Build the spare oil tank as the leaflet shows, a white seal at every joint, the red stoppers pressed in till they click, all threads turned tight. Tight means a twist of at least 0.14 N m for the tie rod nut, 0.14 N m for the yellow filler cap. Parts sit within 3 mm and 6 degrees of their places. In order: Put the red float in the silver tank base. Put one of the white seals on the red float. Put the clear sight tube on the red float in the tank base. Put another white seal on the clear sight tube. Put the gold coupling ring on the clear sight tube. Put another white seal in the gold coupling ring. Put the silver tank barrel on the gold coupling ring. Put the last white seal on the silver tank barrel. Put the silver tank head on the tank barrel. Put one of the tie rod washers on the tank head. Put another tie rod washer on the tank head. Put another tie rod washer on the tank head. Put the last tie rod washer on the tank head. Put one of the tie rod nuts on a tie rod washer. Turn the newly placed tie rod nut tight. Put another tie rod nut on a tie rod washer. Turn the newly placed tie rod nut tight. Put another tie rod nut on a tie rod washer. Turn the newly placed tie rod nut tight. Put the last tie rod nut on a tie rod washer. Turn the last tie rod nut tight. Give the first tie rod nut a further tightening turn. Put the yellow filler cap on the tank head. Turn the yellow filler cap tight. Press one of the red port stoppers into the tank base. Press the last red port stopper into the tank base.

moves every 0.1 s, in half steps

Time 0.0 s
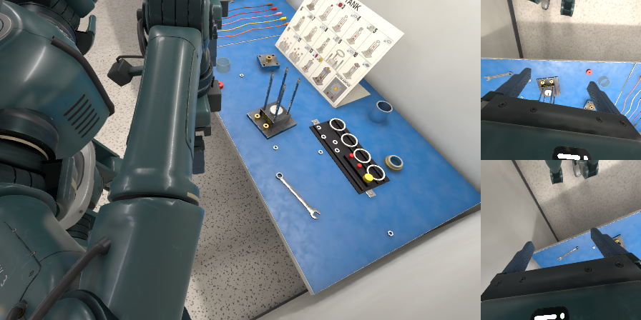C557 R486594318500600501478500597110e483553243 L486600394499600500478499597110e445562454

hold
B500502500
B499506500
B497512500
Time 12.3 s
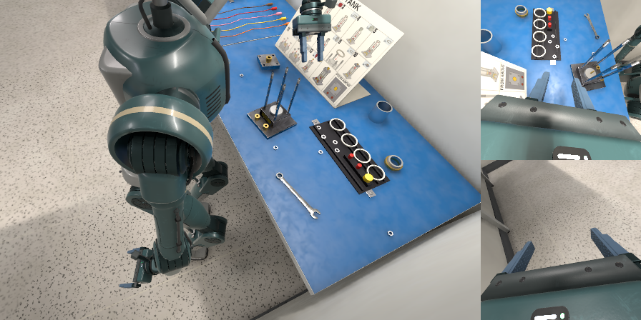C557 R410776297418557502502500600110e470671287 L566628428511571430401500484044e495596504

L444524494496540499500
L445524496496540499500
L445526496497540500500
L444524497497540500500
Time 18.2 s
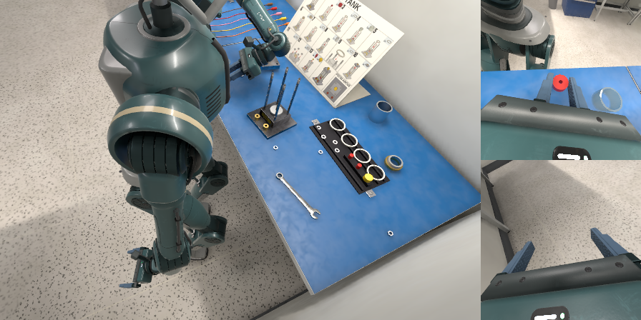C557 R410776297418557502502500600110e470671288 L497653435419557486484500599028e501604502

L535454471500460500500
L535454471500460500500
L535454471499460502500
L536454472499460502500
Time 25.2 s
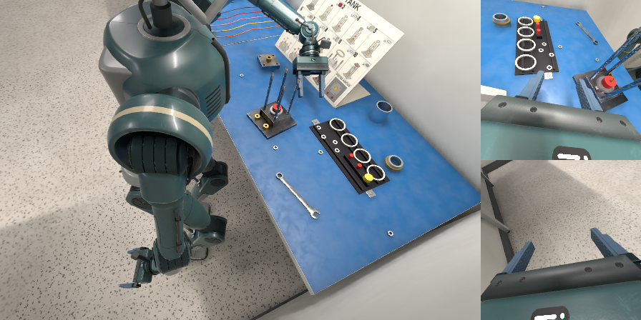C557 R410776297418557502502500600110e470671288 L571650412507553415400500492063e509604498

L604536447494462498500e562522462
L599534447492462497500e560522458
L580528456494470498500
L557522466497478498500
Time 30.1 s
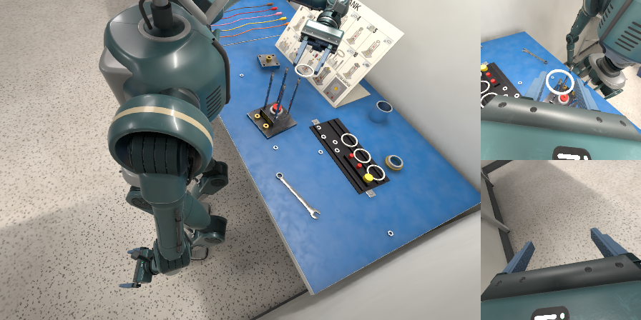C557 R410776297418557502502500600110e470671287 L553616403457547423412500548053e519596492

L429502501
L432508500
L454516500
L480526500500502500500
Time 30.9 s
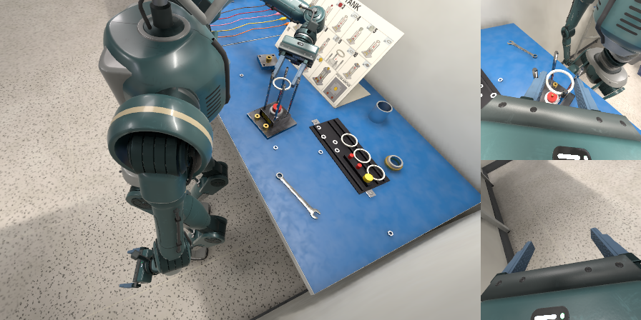C557 R410776297418557502502500600110e470671287 L541631403457547423413500549053e510600498

L501596498e505522496
L500588500
L500566500
L500540500
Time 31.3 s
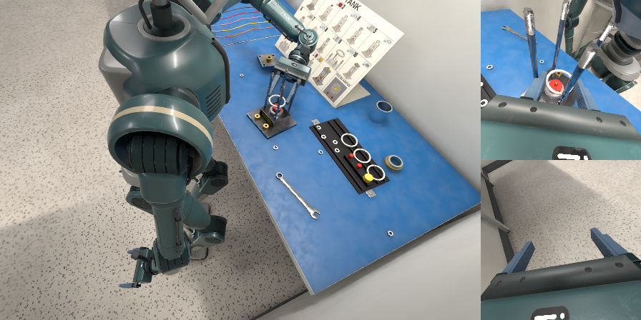C557 R410776297418557502502500600110e470671288 L541647403457546423413500549053e512605497

L500518500
hold
hold
hold
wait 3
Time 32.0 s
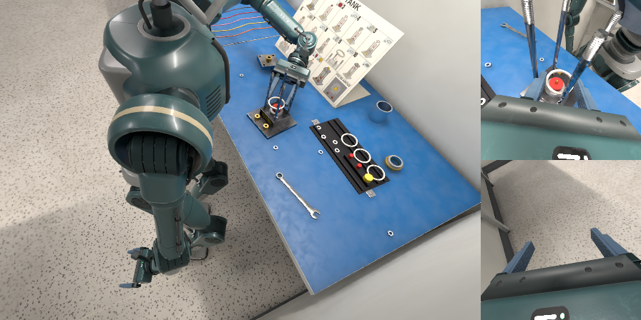C557 R410776297418557502502500600110e470671288 L541648403457547423413500549053e512606496

L500508500
L500516500501498498500
L500522500
L499522502
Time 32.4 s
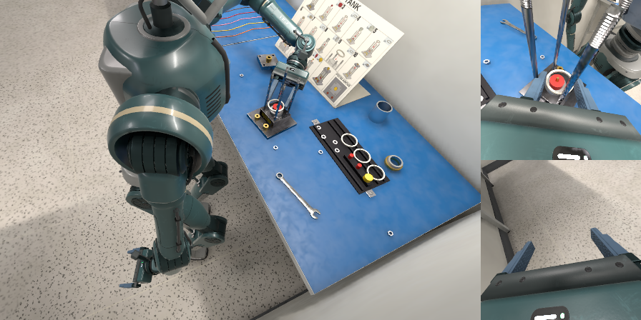C557 R410776297418557502502500600110e470671288 L540652403458547423412500548053e512607496

L500520500
L500514500
L500508500
hold
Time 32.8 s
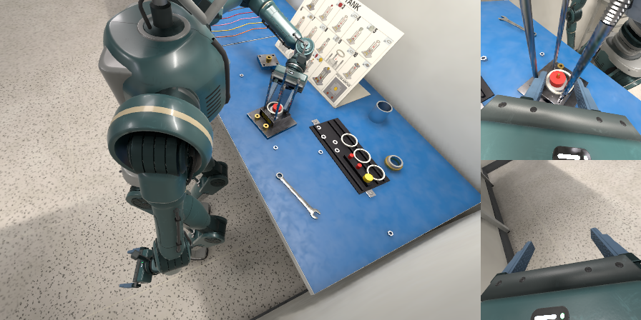C557 R410776297418557502502500600110e470671288 L540654403458547423412500548053e512608496

hold
hold
L500500500500500500510
L500500500500500500505
hold
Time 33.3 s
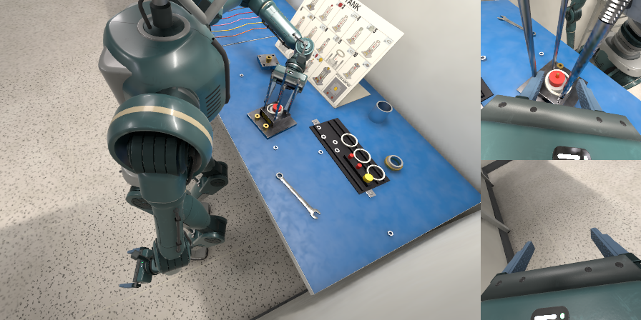C557 R410776297418557502502500600110e470671288 L540654403458547423412500548061e512608496

hold
hold
hold
L507498513
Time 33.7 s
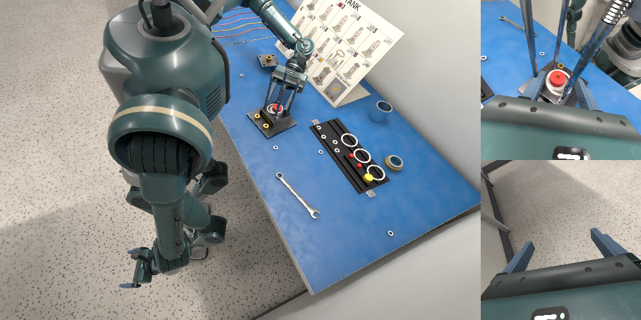C557 R410776297418557502502500600110e470671288 L540654403458547423412500548058e512608496

L515498527500500500483
L517500531
L513502523
L507504510
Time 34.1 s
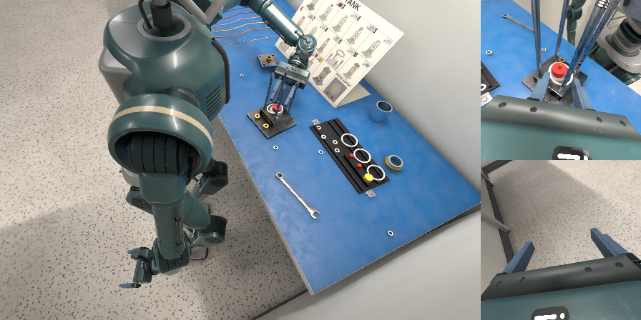C557 R410776297418557502502500600110e470671288 L543654408458547423412500548041e511608497

L503506502
L501508498
L501508496
L500506493
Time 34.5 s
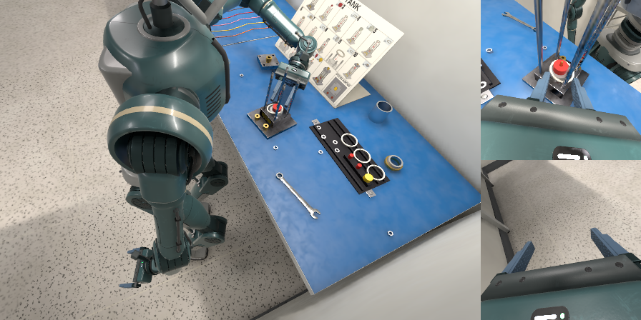C557 R410776297418557502502500600110e470671288 L544656408458547423412500548041e511608496

L500504490
L500502490
L502500491
L500500493
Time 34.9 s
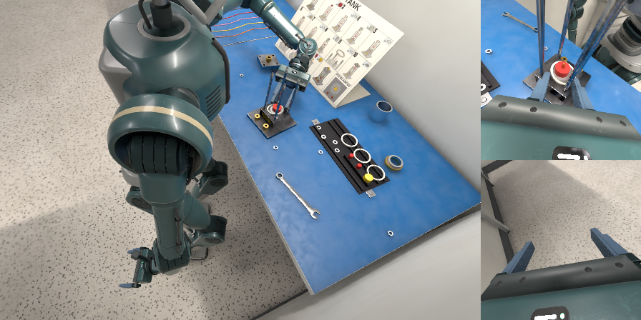C557 R410776297418557502502500600110e470671288 L544656407458547423412500548041e513609496

L500500493
hold
hold
L500500503
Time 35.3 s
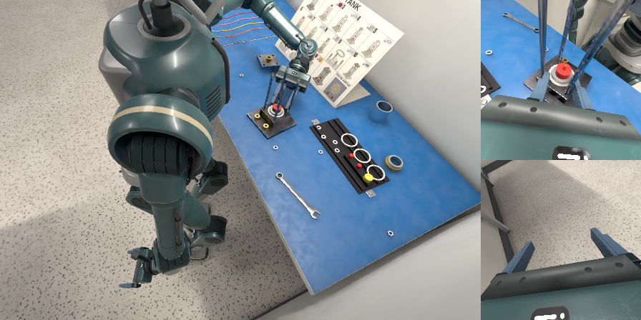C557 R410776297418557502502500600110e470671288 L544656405458547423412500548041e513609495

L500498507
hold
hold
hold
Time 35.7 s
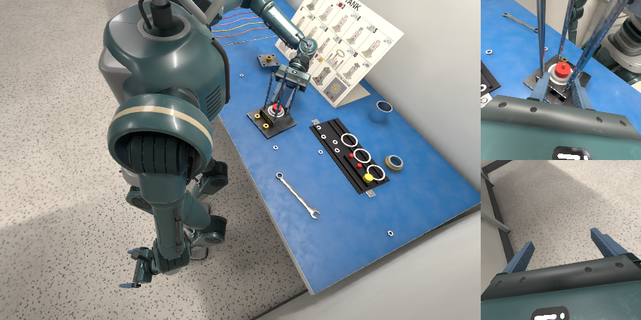C557 R410776297418557502502500600110e470671288 L544656406458547423412500548041e513609496

L504488505
L507474513
L518464532
L525462552500500500478e492480507
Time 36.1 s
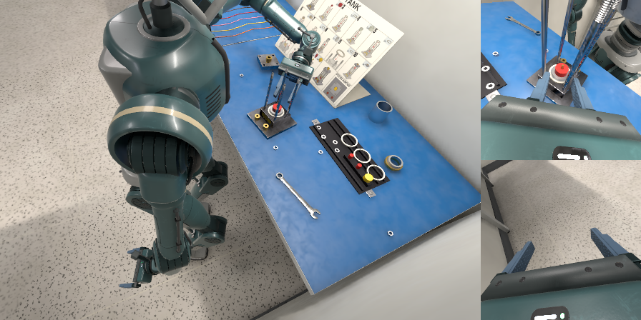C557 R410776297418557502502500600110e470671288 L546651410458547423412500548041e511607496

L521462571e479476514
L504462584500498500500
L471472584503496500500
L445482581504496498500
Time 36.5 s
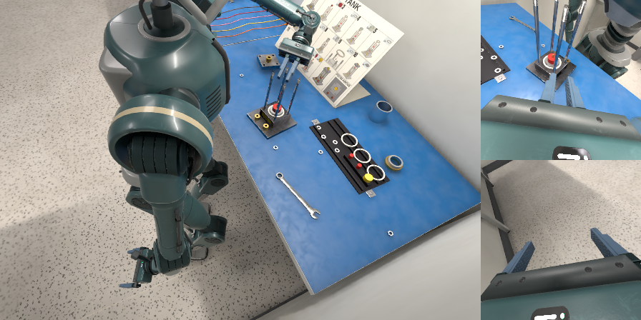C557 R410776297418557502502500600110e470671287 L545644428460549422411500546019e503603501

L430492577504496498500
L426500577504496498500
L423506574504496498500
L422510571504496498500
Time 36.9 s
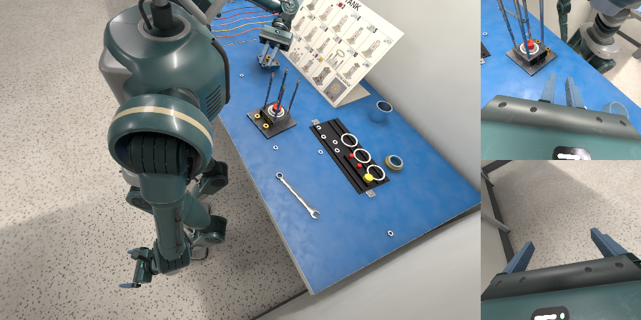C557 R410776297418557502502500600110e470671287 L529644444463552423410501543019e481600506

L422512571506496499500
L422516571506496499500
L421520570504496498500
L420522567504496498500e413486486
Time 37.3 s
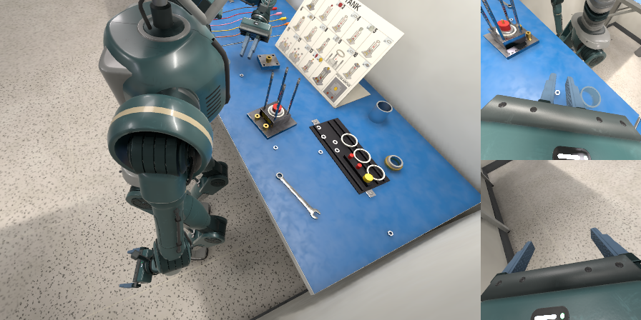C557 R410776297418557502502500600110e470671287 L515646457467554423408500540019e462595506

L421522566504496498500e416488481
L424524563504496498500
L437522550504496501500
L455516536504498501500
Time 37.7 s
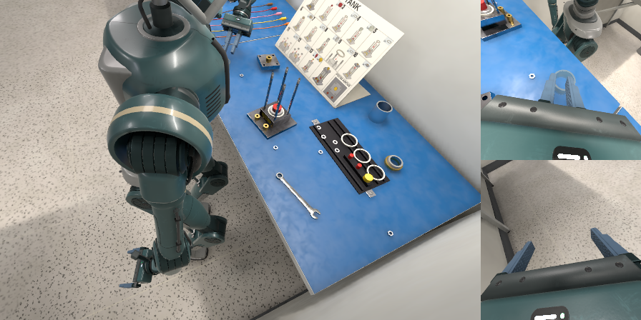C557 R410776297418557502502500600110e470671288 L498651470470557423407500536019e447593502

L478508518
hold
L500500500500500500500
hold
hold
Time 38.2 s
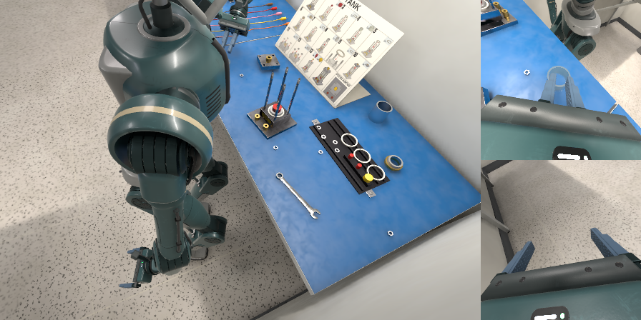C557 R410776297418557502502500600110e470671288 L496652472470557424407500536019e444592501

hold
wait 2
L497508485
L490516470
L488522466
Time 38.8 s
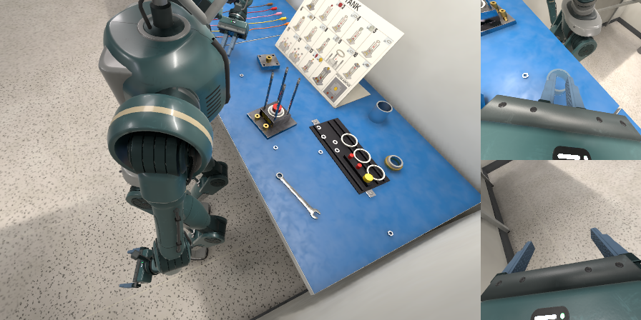C557 R410776297418557502502500600110e470671288 L495654467470557424407500537019e444592501

L490522470
L493522482
L498520493
L500512500
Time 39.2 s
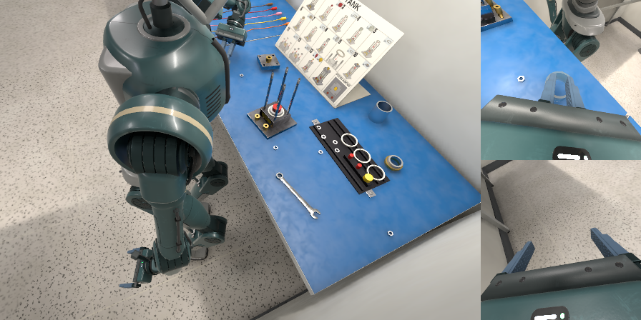C557 R410776297418557502502500600110e470671288 L494658464470557424407500536019e444591501

L500504500500500500512
hold
hold
hold
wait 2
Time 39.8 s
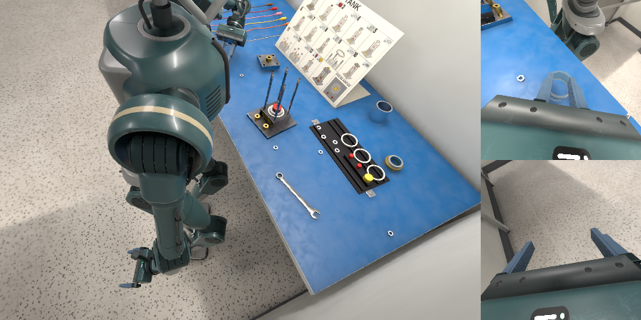C557 R410776297418557502502500600110e470671288 L494658464470557424407500536028e445591501

L502480497
L509460489e486502495
L522444472500498500500e488504496
L537440453500494500500
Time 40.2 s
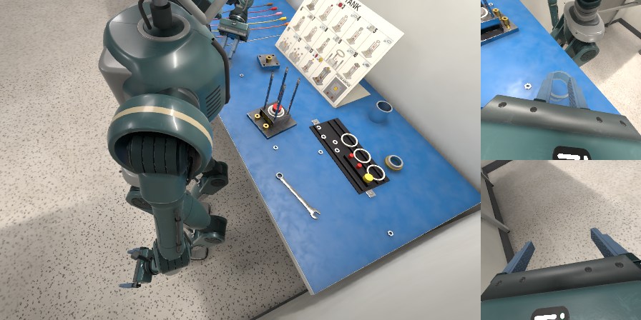C557 R410776297418557502502500600110e470671287 L497650460471558424406500535028e443592500

L546436440499494502500
L552436436497494500500
L552438436498494499500
L551438434498494499500
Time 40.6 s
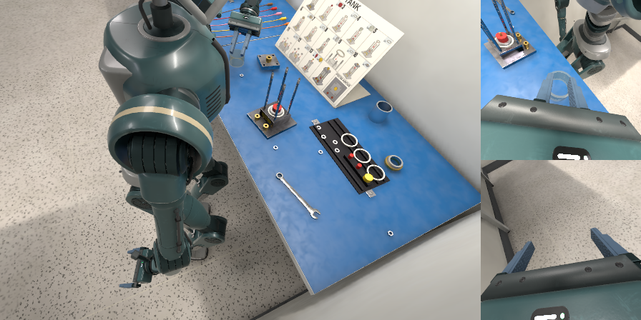C557 R410776297418557502502500600110e470671287 L507637447474558423405500531028e448593502

L551438434499494502500
L551438434499492502500
L553438435498492499500
L551440434498494499500
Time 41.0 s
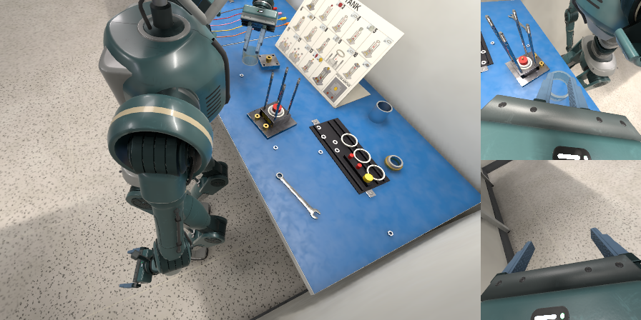C557 R410776297418557502502500600110e470671287 L518625433478558422404500527028e459595505

L551440434499494502500
L551440434499494502500
L550440438497494500500
L548444441498494499500
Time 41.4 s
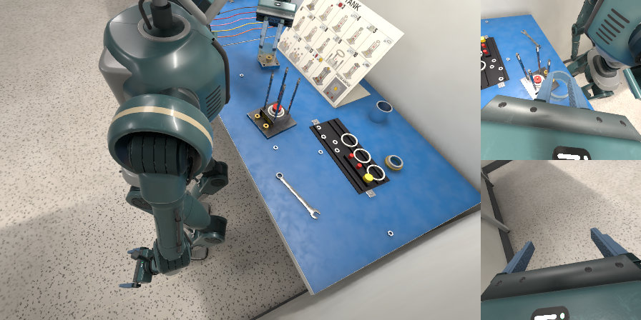C557 R410776297418557502502500600110e470671287 L529612420481558420403500523028e478597507

L537456453500494500500
L526470467
L513484483
L504494495498498499500
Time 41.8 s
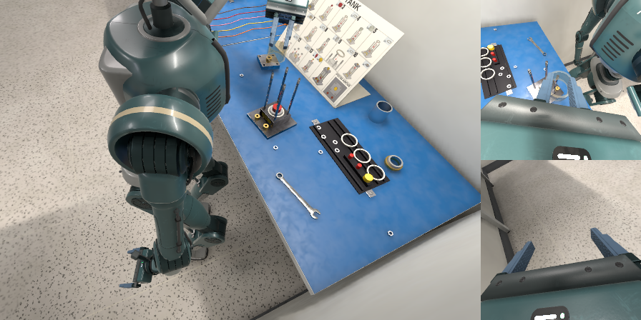C557 R410776297418557502502500600110e470671287 L534607414483558420402500521028e490597505

hold
L499500502
hold
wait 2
L515504474
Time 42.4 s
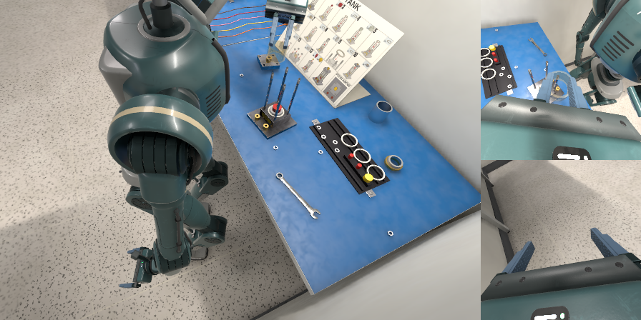C557 R410776297418557502502500600110e470671287 L534607414484558420402500520028e489597505

L532508446e563496480
L540518432
L535526438
L521548463
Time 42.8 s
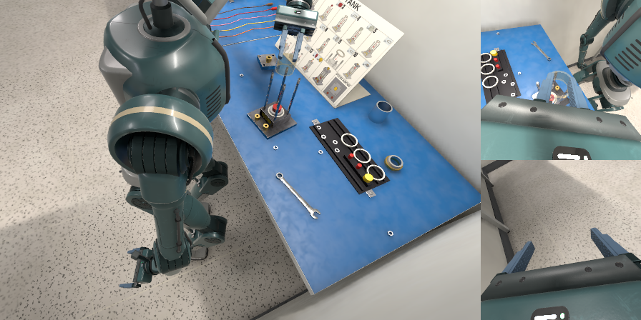C557 R410776297418557502502500600110e470671287 L541610402483557420402500521028e503597501

L508570486
L500592500
L499606502
L499608502
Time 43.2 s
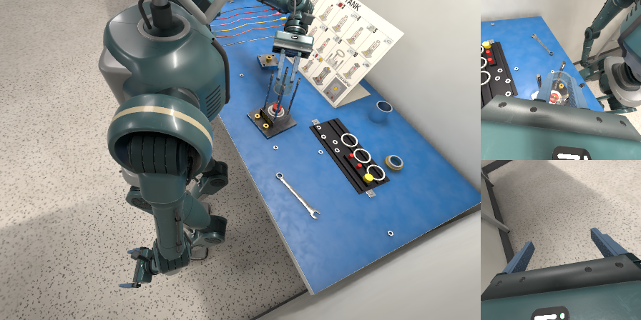C557 R410776297418557502502500600110e470671287 L541628400483557420402500521028e502602501

L499600502
L500574503
L500546500
L500520500e504496498
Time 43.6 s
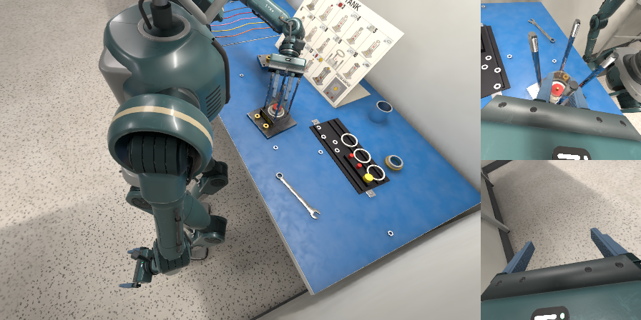C557 R410776297418557502502500600110e470671287 L541644400483557419402500521029e502606501

Le504492498
hold
L500500500502500501500
hold
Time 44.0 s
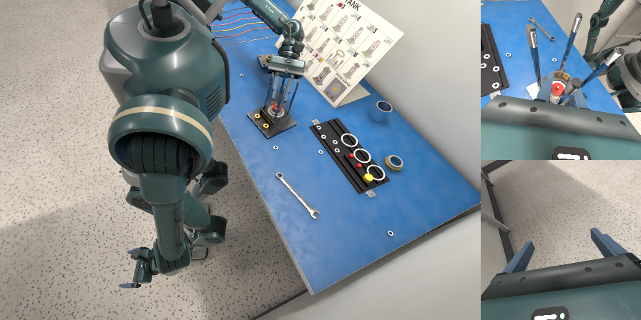C557 R410776297418557502502500600110e470671287 L541645400483557420402500521029e502605501

hold
hold
L500506500
L500514500
L500518500
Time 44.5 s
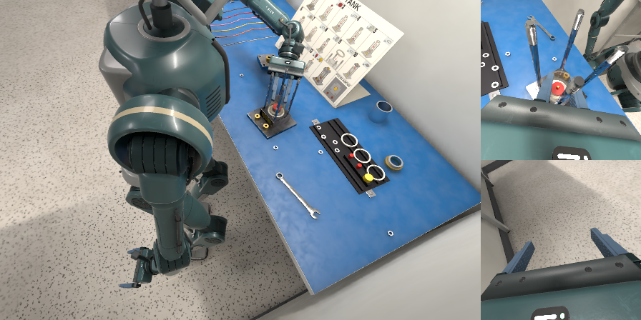C557 R410776297418557502502500600110e470671287 L541646400483557420402500521029e502606501

L500516500500498500500
hold
hold
L502500501
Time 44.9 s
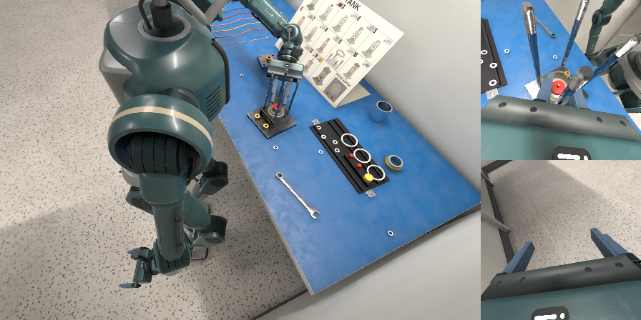C557 R410776297418557502502500600110e470671287 L541648400484557420402500520029e502606501

hold
L500500500500500500492
hold
hold
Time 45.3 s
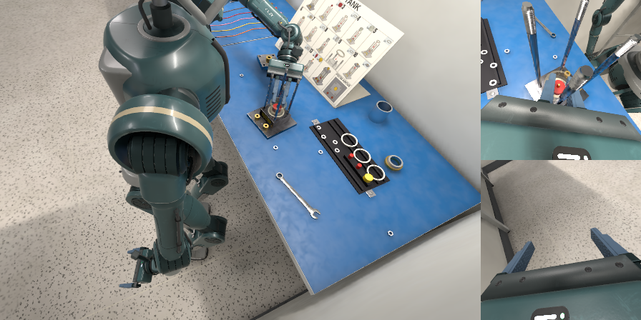C557 R410776297418557502502500600110e470671287 L541648400484558420402500520021e502606501

hold
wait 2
L501488506
L502476514
L508470536
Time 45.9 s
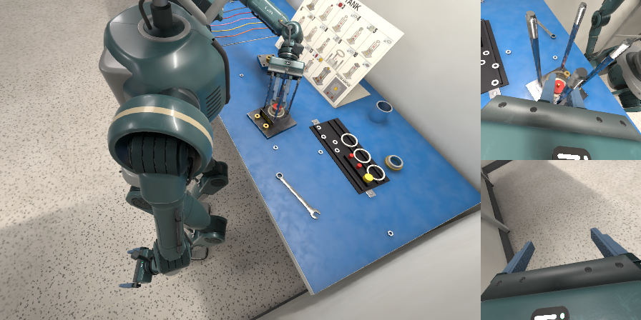C557 R410776297418557502502500600110e470671287 L541647401484557420402500520021e501605501

L513472558
L519470577
L523470581
L551484549500490500500
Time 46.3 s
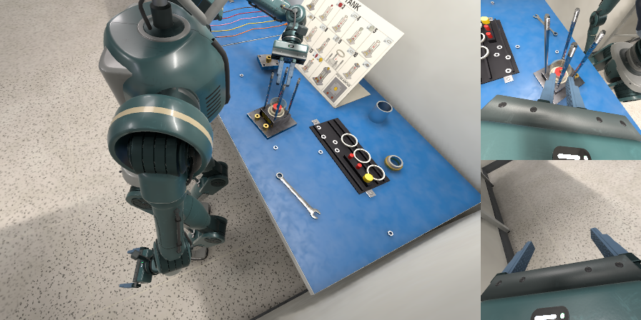C557 R410776297418557502502500600110e470671287 L544640414484558420402500520021e494602504

L579502505500480500500
L593516471500476500500
L594520454500474500500
L591522444500472500500e565514472
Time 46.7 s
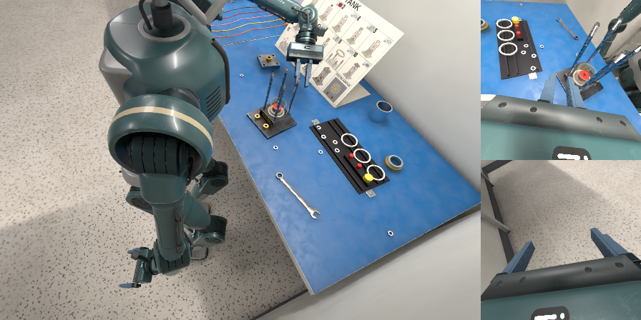C557 R410776297418557502502500600110e470671287 L560641415494557418400500507021e503605501

L589524440500472500500e566510467
L586526440501472498500e562510465
L585530439501472498500e565510459
L585534439498472499500
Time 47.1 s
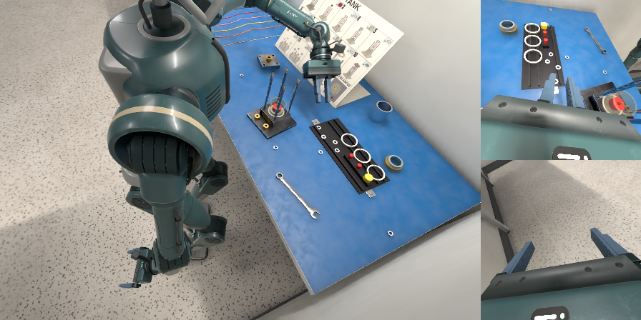C557 R410776297418557502502500600110e470671287 L581647401512558419401500485021e517608493

L582536440498472499500
L578540444500472500500
L573542451501474498500
L558536461501478498500
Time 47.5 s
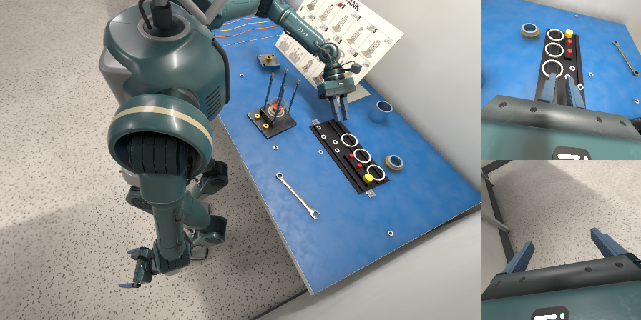C557 R410776297418557502502500600110e470671287 L597655390527558423406500467021e529610483

L541526473498484499500
L521514486
hold
hold
